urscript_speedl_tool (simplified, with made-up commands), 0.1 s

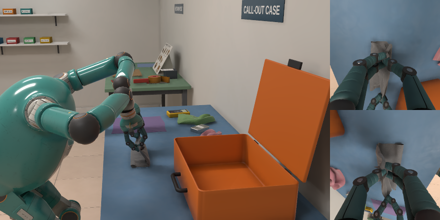R -111 542 1388, 22 95 23, -96 25 -10, 0, tips 0 -5 146, 12 6 147, -12 7 147. L -129 542 1535, 25 97 3, 96 -25 15, 0, tips 0 3 146, 12 -5 147, -12 -4 147. Base. Camera 1419, 0 27 96, 100 1 0

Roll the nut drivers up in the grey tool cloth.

right: speedl(in_tool([0.000, 0.000, 0.000, 0.00, 0.00, 0.00]), a=5)
right: rq_move(255)
right: set_thumb([0.000, 0.000, 0.000])
right: set_index([0.000, 0.000, 0.000])
right: set_middle([0.000, 0.000, 0.000])
left: speedl(in_tool([0.000, 0.000, 0.000, 0.00, 0.00, 0.00]), a=5)
left: rq_move(255)
left: set_thumb([0.000, 0.000, 0.000])
left: set_index([0.000, 0.000, 0.000])
left: set_middle([0.000, 0.000, 0.000])
set_base([0.000, 0.000, 0.00])
